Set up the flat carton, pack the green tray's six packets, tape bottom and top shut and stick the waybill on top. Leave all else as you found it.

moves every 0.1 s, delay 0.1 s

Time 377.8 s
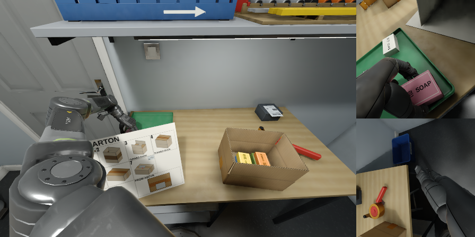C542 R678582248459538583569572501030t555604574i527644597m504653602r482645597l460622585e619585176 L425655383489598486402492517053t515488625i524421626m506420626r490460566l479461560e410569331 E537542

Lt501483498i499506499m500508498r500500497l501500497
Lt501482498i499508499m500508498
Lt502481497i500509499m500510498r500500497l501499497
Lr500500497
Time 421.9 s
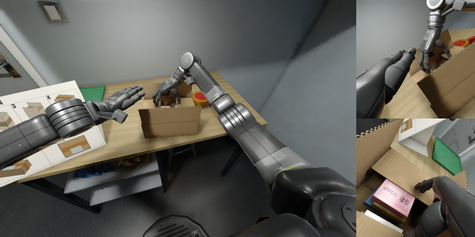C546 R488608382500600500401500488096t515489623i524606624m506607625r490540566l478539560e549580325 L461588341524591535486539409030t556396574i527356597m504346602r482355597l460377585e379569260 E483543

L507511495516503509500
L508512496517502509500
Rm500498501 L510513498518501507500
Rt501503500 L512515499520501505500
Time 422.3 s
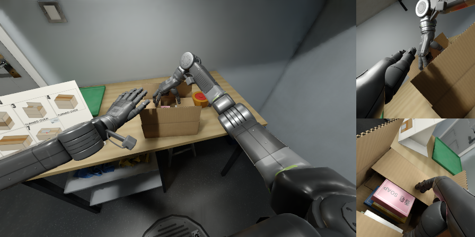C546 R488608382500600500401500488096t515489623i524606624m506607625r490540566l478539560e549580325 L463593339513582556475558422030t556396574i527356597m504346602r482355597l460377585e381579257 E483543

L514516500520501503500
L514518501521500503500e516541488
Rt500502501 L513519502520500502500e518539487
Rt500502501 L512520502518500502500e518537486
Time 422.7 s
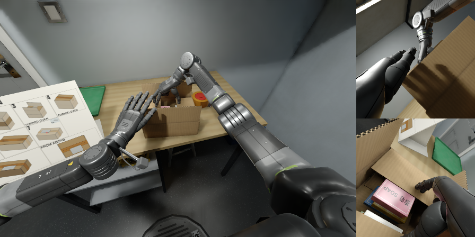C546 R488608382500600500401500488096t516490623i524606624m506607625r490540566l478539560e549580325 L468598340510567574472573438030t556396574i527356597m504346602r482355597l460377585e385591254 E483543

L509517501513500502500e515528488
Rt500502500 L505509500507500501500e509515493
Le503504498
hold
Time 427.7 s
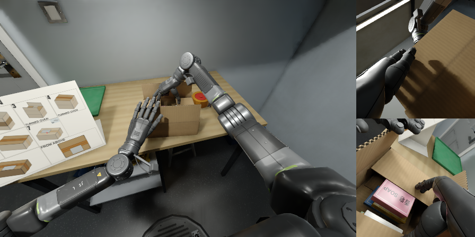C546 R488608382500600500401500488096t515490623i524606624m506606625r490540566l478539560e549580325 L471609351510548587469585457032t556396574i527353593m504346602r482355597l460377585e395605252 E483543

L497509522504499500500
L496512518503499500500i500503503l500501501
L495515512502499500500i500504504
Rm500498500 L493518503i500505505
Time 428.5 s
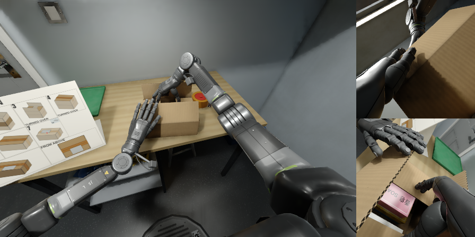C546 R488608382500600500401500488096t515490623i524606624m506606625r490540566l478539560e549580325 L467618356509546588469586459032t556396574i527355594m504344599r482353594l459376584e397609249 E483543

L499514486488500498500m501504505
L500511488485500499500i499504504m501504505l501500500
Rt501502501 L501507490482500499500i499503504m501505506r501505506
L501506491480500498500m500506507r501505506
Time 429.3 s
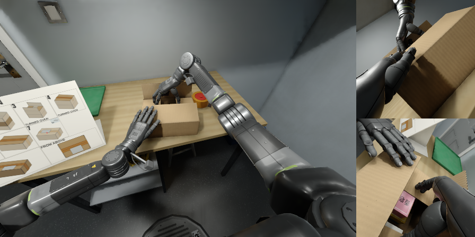C546 R488608382500600500401500488096t516491623i524606624m507606625r490540566l478539560e549580325 L468623348513575564473565429029t556396574i526358599m504346601r482354597l460377585e390598254 E483543

R502498499 L502507493486501500500i501502502e496479514
R506482500 L503508494488501500500e498483512
R510464501500501499500 L504507495488501501500m501504504
R510457505500505500500t499497500m500499500 L505507494489502501500i501501502
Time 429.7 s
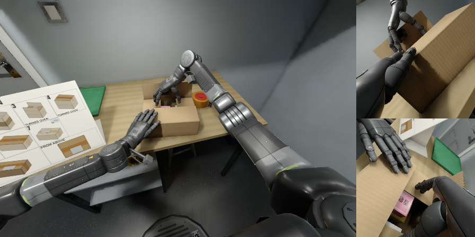C546 R489605382500600500401500488096t516492623i524606624m506605626r490540566l478539560e550579325 L468624346514585551474553419029t556396574i526358598m504347603r482356598l460377585e388590258 E483543

R508461507500510500500t499496500m500501500 L504507494490502501500
R506470512500515500500 Lt499499500i502501502m502503502r501501501
R504477514500518500500m500502500 L503506496t501500500i502505505m503503503
R502482516500520500500t500499500 Lt500500501i502502502r502502502
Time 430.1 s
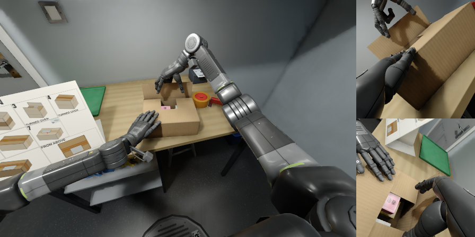C546 R492590387500600500400500506096t515488623i524606624m506606626r490540566l478539560e551571328 L469625345515589544473546416029t555396574i526356597m503347601r481355597l460377585e388587261 E483543

R501482517500520500500 Lt501500500i502506506m504504504
R501482516500520500500 Li503502501m504504505
R502483516501520500500 Lt499500500i503502501r502502502
R502489515501518500500m498501499 Lt501501500i503501500m503503504r502502503
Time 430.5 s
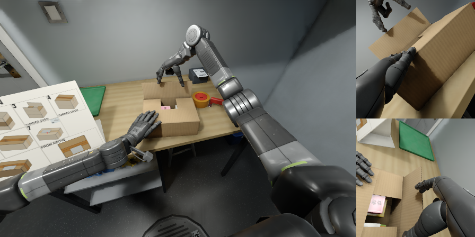C546 R492583393500600499406501533096t515488623i524606624m507606626r490540566l478539560e551568328 L469625345515588544473547416029t555396574i526357598m504347602r482356598l460377585e388587261 E483543

R502496512501515500500 Lt500501500i503502500
R501507508500510500500e503502500 Lt501500500
R501518504500506500500 Lt502500500i503505503m502504504r502502502
R502526501 Li502503502m502504504
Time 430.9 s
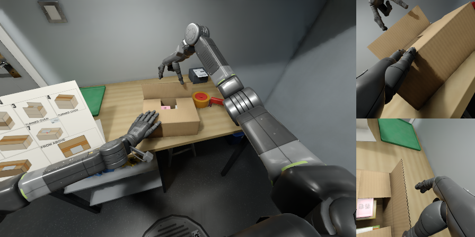C546 R492584397501600499411501546096t515488623i524606624m506607625r490540566l478539560e551567328 L469625345515588544474547416030t556396574i528357596m505346602r483355597l460377585e388587261 E483543

R501527500 Lt500500501i501503502
R501519499
Lt500501501i501502502
R501500499 Lt497499501i500502503
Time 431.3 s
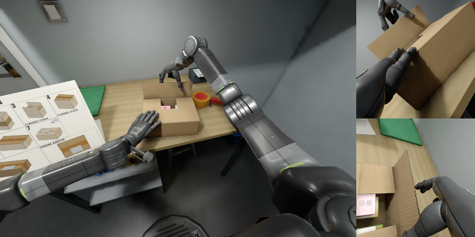C546 R492593397500600500412501547096t515488623i524606624m506607625r490540566l478539560e553573327 L469625345515588544474547416029t556396574i528357595m505346601r483355597l460377585e388587261 E483543

Lt496499501i500501502r501503503
Lt494498501i500502503
Lt496499501i500503504
Lt498500500r502503504
R501499500 Lt498500500i500504505r502504505
Lt501501500i500503504m503505505
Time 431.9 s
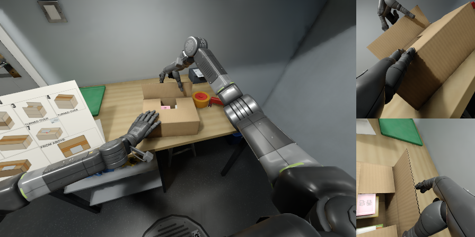C546 R492593397500600500412501547096t515488623i524606624m506607625r490540566l478539560e553573327 L469625345515588544473547416029t553395574i527357596m504346601r482355597l460377585e388587261 E483543

Lr502503504
Lt503501501i500503504
Lt503501501
Lt502501501i499502503m503505505
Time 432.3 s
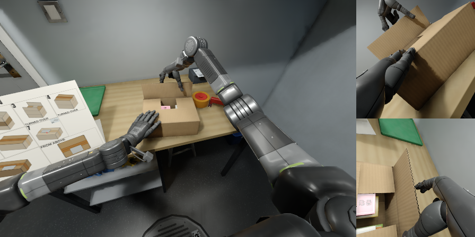C546 R492593397500600500412501547096t515488623i524606624m506607625r490540566l478539560e553573327 L469625345515588544473547416029t555396575i527357597m504347602r482355598l460377585e388587261 E483543

R502499495 Lm503505506r502504504
R503499487 Lt502501500
R504500481500501500500 Lt501501500r502503503
R503501480 Lm502504505
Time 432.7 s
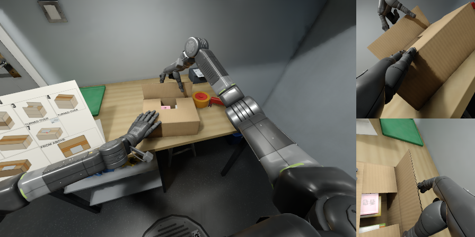C546 R493593393500600500412500548096t515488623i524606624m506607625r490540566l478539560e556576326 L469625345515588545473547416030t556396574i527356597m504347602r482355598l460377585e388587261 E483543

R503501482
R502501483 Lt502501500m503504504r502503503
R503502484 Lt503501500m503506506
R502503484 Lm503505505
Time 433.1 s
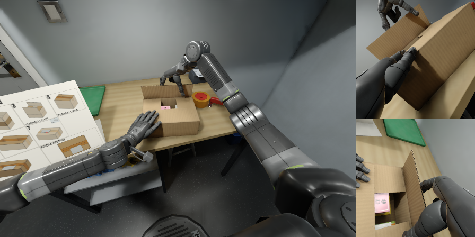C546 R494594387500600500413500549096t515488623i522607624m506607625r490540566l478539560e559579325 L469625344515588545473547416031t557397574i527356597m504347602r482355598l460377585e388587261 E483543

R502504483i502497501 Li500502502m502504504
R502505483 Lt499500500
R502506483i504495502
R501507483i504492503 Lt498499500i500502502r503502503
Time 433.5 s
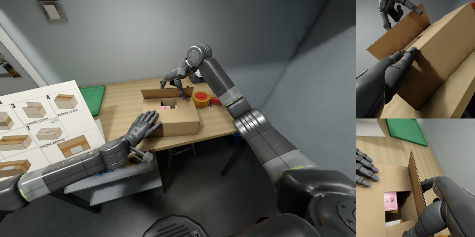C546 R495595381500600500413500549096t515488623i520611622m506607625r490540566l478539560e563584322 L469625344515588545473547416031t558397574i527356597m504347602r482355597l460377585e388587260 E483543

R501508484i504491504 Lt497499500
R501509485i505490504
R501511486i505489504 Lt497499501r502502502
R501512487i505489504 Lt497499501
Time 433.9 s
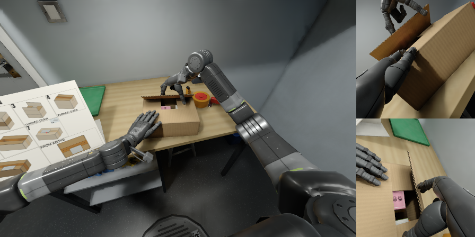C546 R495598377500600500413500550096t515488623i520609623m506607625r490540566l478539560e566587321 L469625344515588545473547416030t556397574i527356596m504347602r483355597l460377585e388587261 E483543

R501514488i506490504 Lt495498501r501502502
R501514489i506489504 Lt497499501r501503503
R501516490i507490503
R501516491 Li500503503
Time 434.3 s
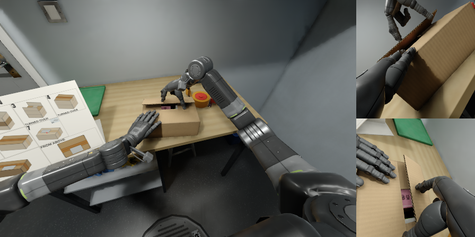C546 R495603374499600500413499549096t515488623i523605625m506607625r490540566l478539560e568591319 L469625344515588544473547416029t555396574i527356596m504347602r483355597l460377585e388587261 E483543

R501515493 L501503499t496499501r501503503
R501511496 L501499499t497499501
R501508498i501496501m500499501 L500496501496501501500m502504505
Ri500498501 L498494503r500503503
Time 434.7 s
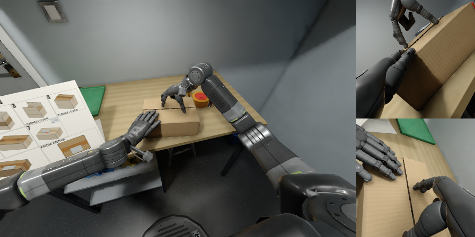C546 R495607372499600500413499549096t515488623i528601626m506608624r490540566l478539560e569594317 L469624345515589544473546416027t553395575i527358598m505348603r483356598l460377585e388587261 E483543

R500504499i500500501m501498501 L495494509497501501500t502500499i499502502
Ri499501500 L490496515i500499500
Ri499502499m501497501 L487497520498501501500i500498498m499503502
Ri498503499 L486498522498500501500t501501500m498500500
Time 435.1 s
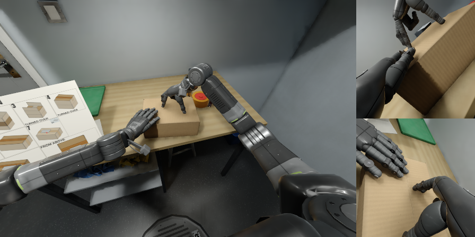C546 R495607372499600501412499548096t515487623i527600626m506608625r490540566l478539560e569594316 L466622350514590541471543415027t554395574i527358599m507350606r483359601l460377585e387582264 E483543

Ri498504498 L489500518t501501500i500499498m498501501r499498498e502488508
Ri497506498m501497501 L494505511m498499499r499497497
Ri497507498 L498508505m499499499r499497497
L500511502499500500500m498498498
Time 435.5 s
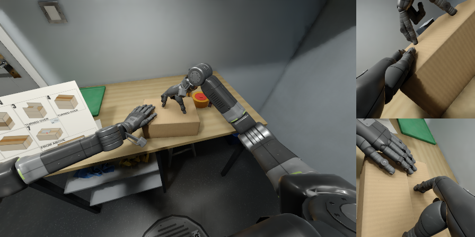C546 R495607372500600500412500548096t515487623i524602626m506607625r490540566l478539560e569594316 L463624355514591540471543414029t555396574i527357597m505348604r482356598l460377585e388579266 E483543

Rt500502501i500503499m502496501 L500510502t502500500i500501501m498500499
Lt502501501m498501500
Lt501501501i500501502m499501501
Lt499500502m499502502r500501502
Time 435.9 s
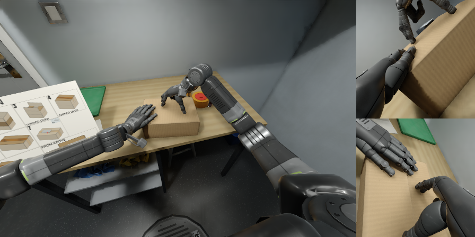C546 R495607372500600501413499548096t515488623i524606624m506607625r490540566l478539560e569594317 L463625357515590541471544415030t556396573i527356595m505345600r482354596l460377585e388581266 E483543

hold
R500502499 Li500502503m499502503
R500490499m501495501 Lt499501502i500502502m499502503r500502502
R500477500 Li500503503
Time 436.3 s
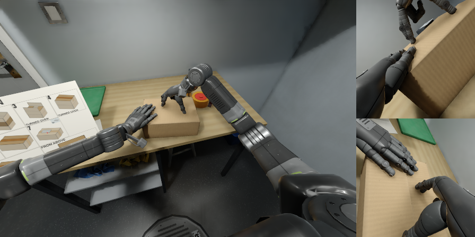C546 R495607372500600500412500548096t515488623i524606624m507605626r490540566l478539560e569593317 L463625357515590542471544415031t556396574i527355596m504345600r482354596l460377585e388581266 E483543

R499466501m500499500 Lt499501502i499505505m499503503r500502502
R500467501t500499500m499503499 Lt499500502i500502502m499503503
R500477500 Li499505505r500502502
Li500501501
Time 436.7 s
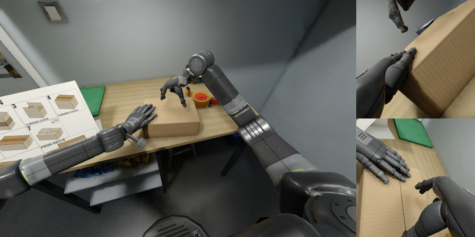C546 R495595372500600500412500548096t515488623i524606624m507605625r490540566l478539560e567588321 L463625357515590542471545415030t556397575i527357597m504347601r482355597l460377585e388582266 E483543

Li500501500m499502503
Lt498499500i500501500m500502503
Li500501500
Lt499500500i500502500
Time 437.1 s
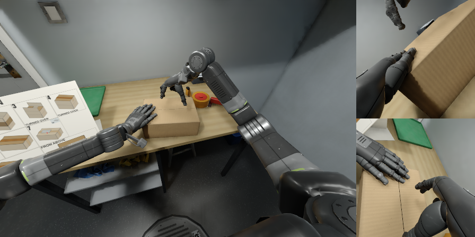C546 R495595372500600500412501548096t515488623i524606624m506606625r490540566l478539560e567587321 L463625357515589542471545415030t555396575i527357597m504346602r482355597l460377585e388582265 E483543

Lt501500500i500502499
R499500500 Lt500501500i500503501m500502502
Lt500501501i500500498
Li500497496
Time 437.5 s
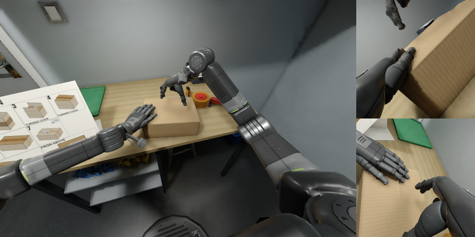C546 R495595372500600500412501548096t515488623i524606624m506606625r490540566l478539560e567587321 L463625357515590542471544415029t555396573i527357595m505346601r483355597l460377585e388581266 E483543

Lt499500502i500501501m499503503r500502503
Li500499501m499503504
Lt499501502
Lt500501502i500500502m499504504r500502502
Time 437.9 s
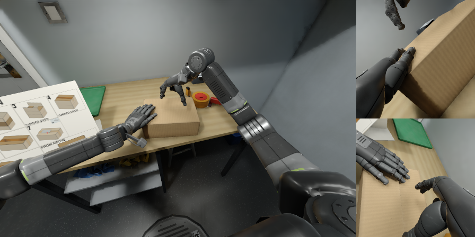C546 R495595372500600500412501548096t515488623i524606624m506606625r490540566l478539560e567587321 L463625357515590542471544415030t555395573i527355595m504346601r482354597l460377585e388581266 E483543

Ri499500500r500500503l501499501 Lm499502503r500503503
Ri498500500m499500500r499501525l502496512 Lt501502502m499503503
Rm498500500r497526551l499509537 Lt501502502m499504504
Ri498500500r495559551l494540546
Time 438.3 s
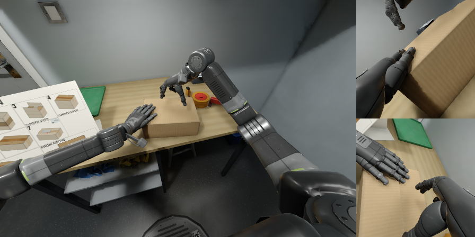C546 R495595372500600500412501548096t515487623i522606624m505606625r489541593l480536576e567587321 L463625357515590542471544415030t555396574i527356596m504346602r482355597l460377585e388581266 E483543

Rr499559530l491566528 Lt501501502i500501501m500504504
Rr500542505l492554507 Lt502501502
Rl499525496 Lt500501502m500502502
R500499500r500508498l501507497 Lt500501502m500502501
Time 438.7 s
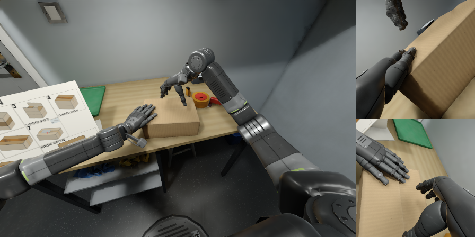C546 R495595372500600500412501548096t515488623i521606624m504606625r487603622l471600605e567587321 L463625357515589542471545415030t556396575i527356597m504347603r482356598l460377585e388582266 E483543

R508501505500504501500t500501500i500499500m500499500r500500499 Lt502502502m500502501
R521504515499512503500t500510503i500495502m500497501 Lt501501502m500502501
R532507522498518505500t500502500i500498500m500497500l500499501 Lt502502502m500502500
R536507525497521505500t500504501i500495501m500495500r500496500 Lm500501499r500501501
